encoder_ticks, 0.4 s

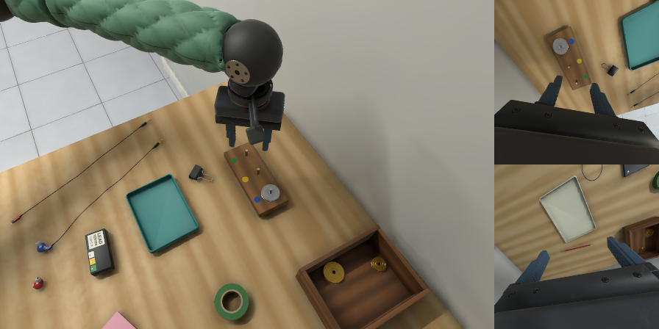R joints 96 52 -86 96 -86 98 -136, 822 -333 260, 0 0 -100, 0 100 0, 110. L joints 87 43 -86 90 88 -92 109, 868 243 144, -1 1 -100, -88 48 1, 54. Torso joints 611. Base. Camera 735 -101 655, 19 49 -85, 94 -35 0
3137,2643,1075,3137,1070,3167,499,110,3041,2536,1070,3075,3045,1000,3286,54,611,0,0,2048

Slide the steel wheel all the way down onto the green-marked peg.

3137,2643,1075,3137,1070,3167,499,110,3021,2488,1072,3039,3023,1013,3496,54,612,0,0,2048
